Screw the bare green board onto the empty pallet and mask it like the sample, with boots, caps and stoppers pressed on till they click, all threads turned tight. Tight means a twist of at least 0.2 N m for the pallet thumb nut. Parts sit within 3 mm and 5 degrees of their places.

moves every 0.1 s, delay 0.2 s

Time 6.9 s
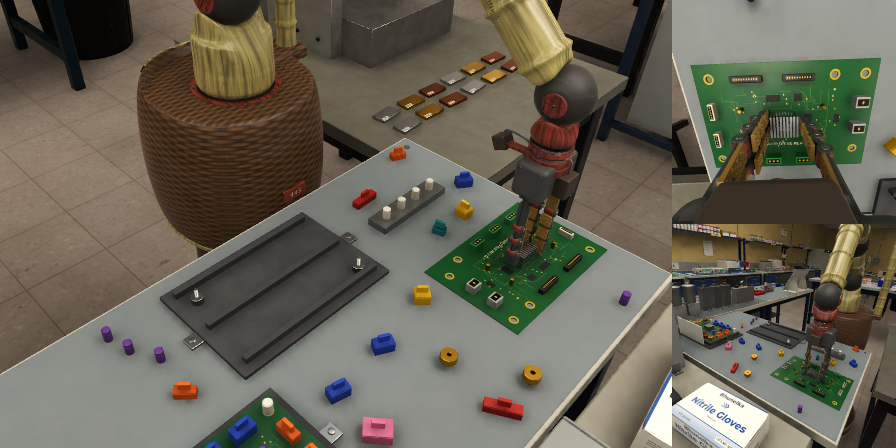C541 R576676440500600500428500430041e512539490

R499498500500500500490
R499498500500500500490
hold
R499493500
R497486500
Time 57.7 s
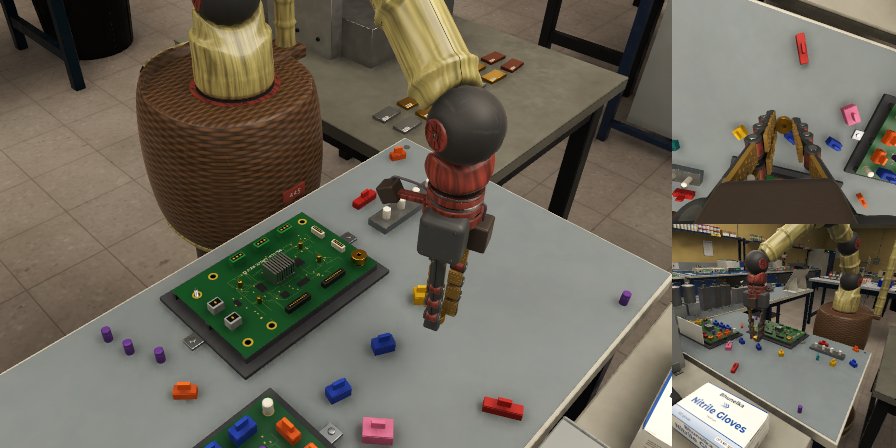C541 R528658390501600499462499408023e485535471

R433499520500460501500
R433498520500460501500
R433498521500460501500
R433498521500460501500
R433499521500460501500
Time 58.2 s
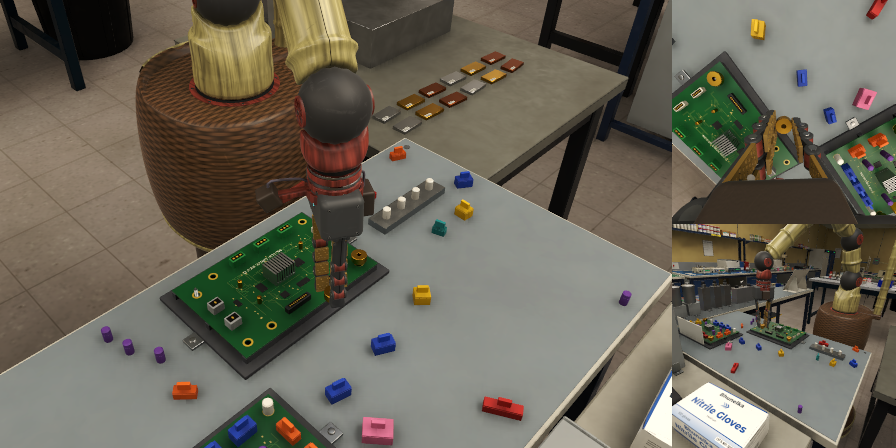C541 R494658400501600499530499405023e467524480

R433499520500460501500
R435501520500461501500
R443507518500467501500
R453512515500474502500
R469515510500483502500
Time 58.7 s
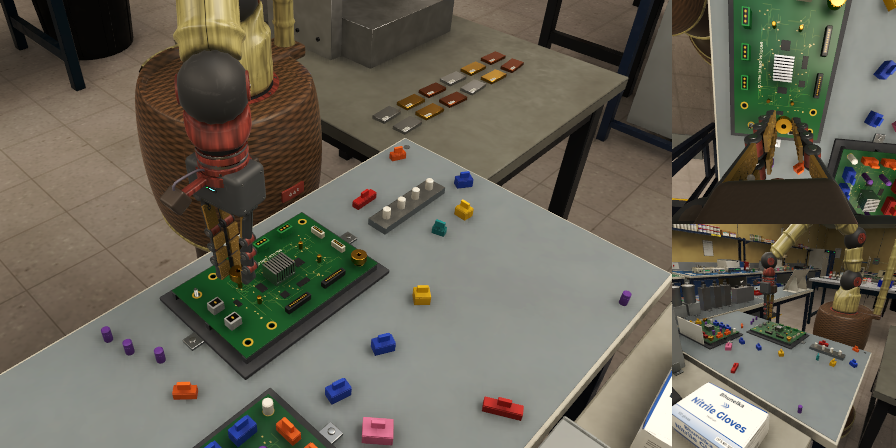C541 R461658410501600499584499446023e452518487

R482513506500490501500
R493507502
hold
R500498501
hold
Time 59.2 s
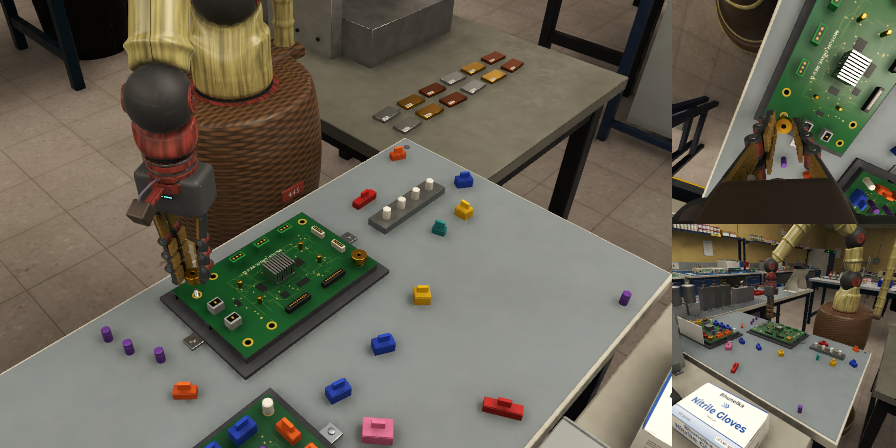C541 R446665414500600500596499472023e447519486

hold
hold
hold
R501499501
hold
hold
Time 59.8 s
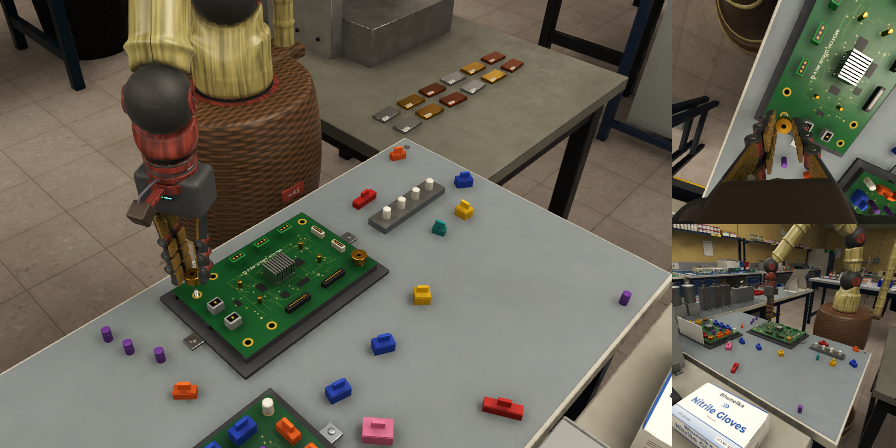C541 R446665414500600500596500471023e447519486

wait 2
R499500502
R499502503
R499504503
R500504502
R500504501
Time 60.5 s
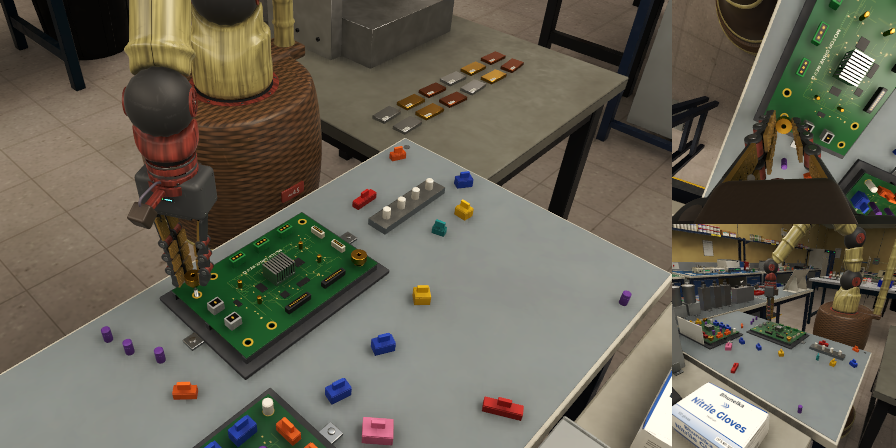C541 R446666415500600500596500471023e447520486

R500503501
R500504502
R500504502
R500504502
R500504502
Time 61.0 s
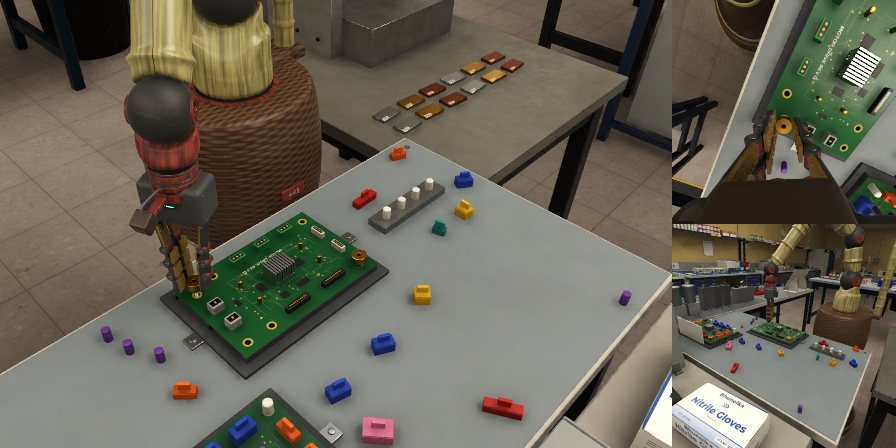C541 R446669414500600499596500471023e447521484

hold
hold
R500500503500524500500
R500499503501549500500
R499499503501562500500
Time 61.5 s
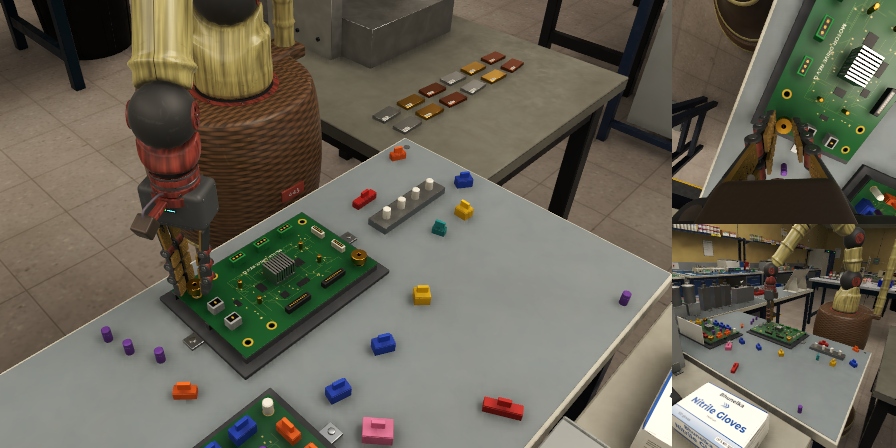C541 R446670414500600499595500470023e447522483

R499499503500563500500
R499499503500564500500
R499499503501564500500
R499499503501564500500
R499499503501564500500
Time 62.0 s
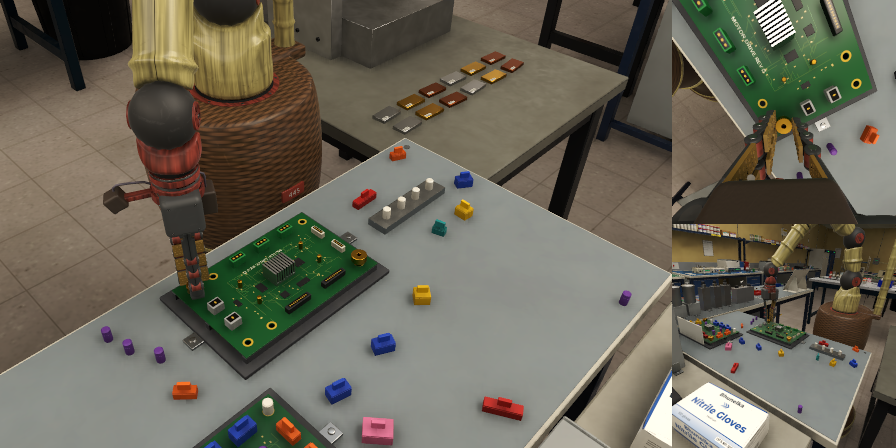C541 R446670414500600499520499402023e447522483

R499499504501564500500
R499499504501564500500
R499499504501564500500
R500499504501563500500
R500499504501563500500
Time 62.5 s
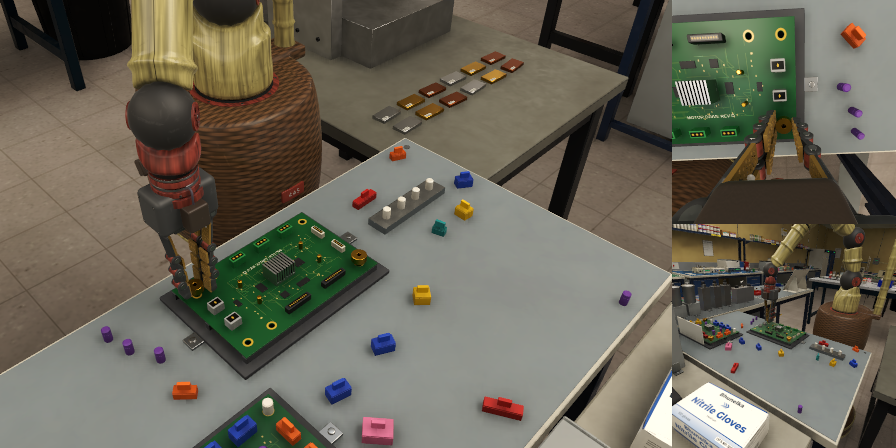C541 R446670414500600499421500438023e447522483

R500499504500564500500
R500499504500564500500
R500499504501564500500
R500499504501564499500
R501499503500564499500
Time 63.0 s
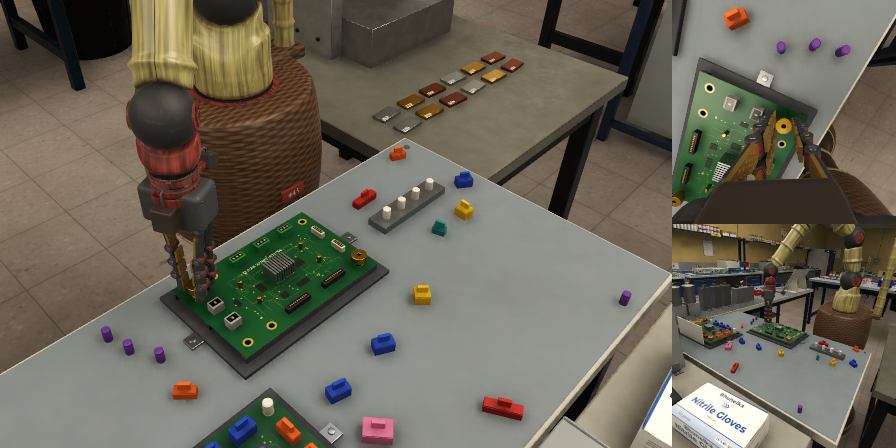C541 R446670414500600499409500542023e447522483

R501499503500564500500
R501499503500563500500
R501499503500563500500
R501499502500564500500
R501499502500564500500
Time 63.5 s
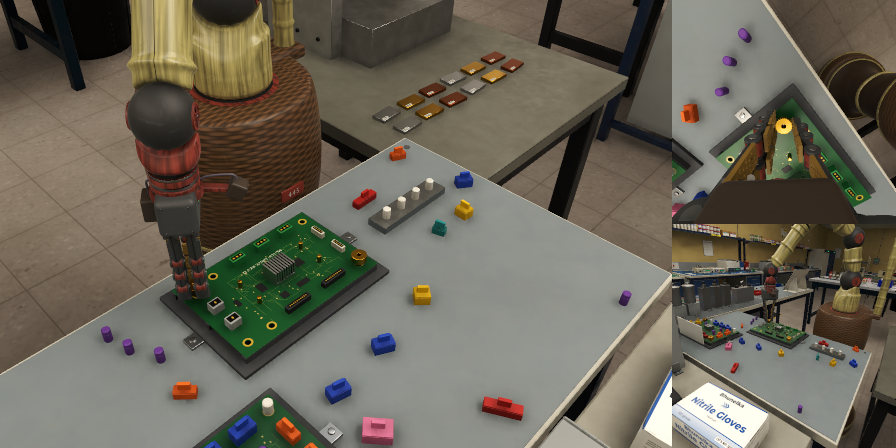C541 R446670414500600500496500600023e447522483

R501499502500564500510
R500499502500564500508
R500499502500556500500
R500499502500514500500
R500498501500469500500
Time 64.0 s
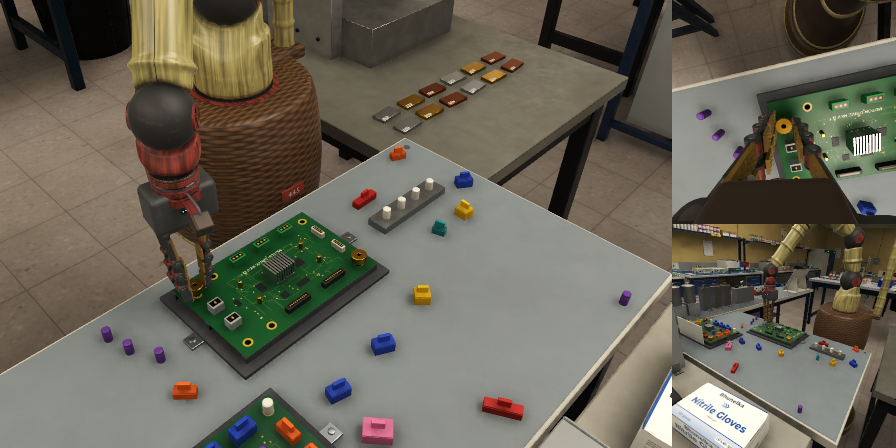C541 R446670414500600500588500548026e447522483

R500497501500443500500
R500497501500437499500
R500498501500437499500
R500498501500437500500
R500498501499437500500
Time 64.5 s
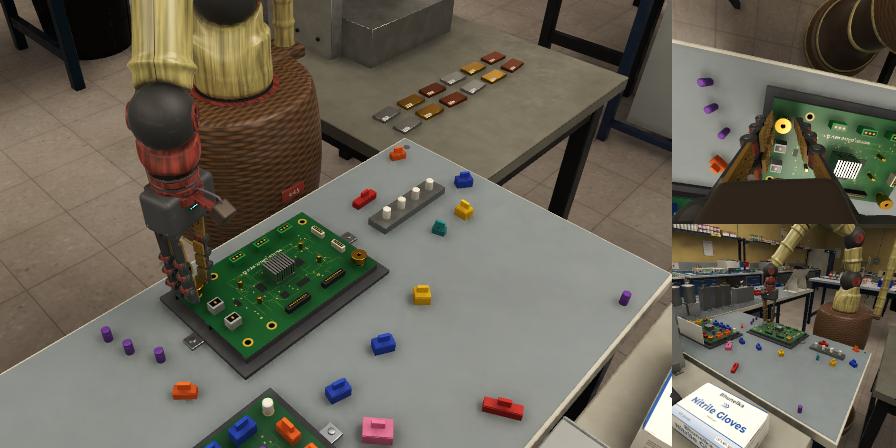C541 R446670414500600500542500591031e447522483

R500498501499437500500
R500499502500437500500
R500499502500437500500
R500498501500437500500
R500498501500437500500
